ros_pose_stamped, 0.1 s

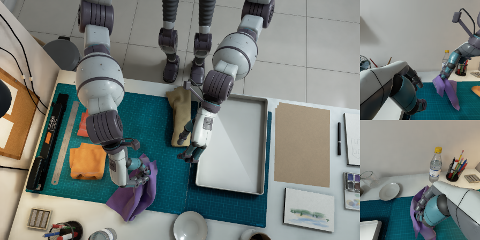R 853 -46 118, -8 55 -83, 90 -32 -30, 0, tips 21 52 152, 30 69 154, 6 66 153. L 748 69 118, 40 -46 -80, -92 -26 -30, 35, tips 21 -30 153, 30 -86 155, 6 -86 155. Base. Camera 924 78 1038, -29 -3 -96, -14 99 1
right_pose: {position: {x: 0.8525, y: -0.0459, z: 0.1177}, orientation: {x: -0.802, y: -0.520, z: -0.120, w: 0.267}}
right_gripper: {position: 0.0000}
right_thumb: {thumb_x: 0.0210, thumb_y: 0.0521, thumb_z: 0.1515}
right_index: {index_x: 0.0303, index_y: 0.0689, index_z: 0.1540}
right_middle: {middle_x: 0.0055, middle_y: 0.0663, middle_z: 0.1528}
left_pose: {position: {x: 0.7479, y: 0.0694, z: 0.1181}, orientation: {x: 0.730, y: -0.605, z: 0.314, w: 0.052}}
left_gripper: {position: 0.0351}
left_thumb: {thumb_x: 0.0215, thumb_y: -0.0302, thumb_z: 0.1532}
left_index: {index_x: 0.0302, index_y: -0.0857, index_z: 0.1550}
left_middle: {middle_x: 0.0056, middle_y: -0.0857, middle_z: 0.1550}
base: {forward: 0.0000, left: 0.0000, turn_left: 0.000}

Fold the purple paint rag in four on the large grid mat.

right_pose: {position: {x: 0.8526, y: -0.0427, z: 0.1178}, orientation: {x: -0.807, y: -0.507, z: -0.116, w: 0.279}}
right_thumb: {thumb_x: 0.0227, thumb_y: 0.0602, thumb_z: 0.1489}
right_index: {index_x: 0.0295, index_y: 0.0615, index_z: 0.1513}
right_middle: {middle_x: 0.0059, middle_y: 0.0655, middle_z: 0.1527}
left_pose: {position: {x: 0.7441, y: 0.0688, z: 0.1172}, orientation: {x: 0.738, y: -0.592, z: 0.318, w: 0.057}}
left_thumb: {thumb_x: 0.0216, thumb_y: -0.0299, thumb_z: 0.1532}
left_index: {index_x: 0.0302, index_y: -0.0858, index_z: 0.1550}
left_middle: {middle_x: 0.0057, middle_y: -0.0858, middle_z: 0.1550}
base: {forward: -0.0001, left: -0.0002, turn_left: 0.000}
